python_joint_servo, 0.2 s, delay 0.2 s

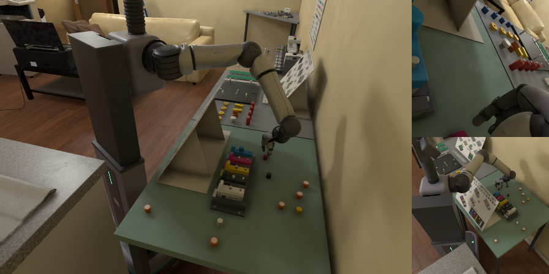R joints 99 28 -52 84 -96 85 12, 314 -448 855, 0 0 -100, 49 87 0, 15, tips 13 21 105, 13 59 105, 6 37 62, -8 34 55. Torso joints 827. Base. Camera -425 -857 1465, 58 60 -56, 73 -69 2
arm.servo_j([1.720, 0.492, -0.900, 1.470, -1.676, 1.489, 0.202])
arm.gripper.move(0.015)
arm.move_thumb(0.013, 0.021, 0.105)
arm.move_index(0.013, 0.059, 0.105)
arm.move_middle(0.006, 0.037, 0.062)
arm.move_ring(-0.008, 0.034, 0.055)
torso.move(0.827)
base.move(0.000, 0.000, 0.000)

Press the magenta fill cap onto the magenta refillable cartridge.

arm.servo_j([1.670, 0.514, -0.857, 1.427, -1.658, 1.467, 0.203])
arm.gripper.move(0.004)
arm.move_thumb(0.013, 0.028, 0.105)
arm.move_index(0.014, 0.051, 0.105)
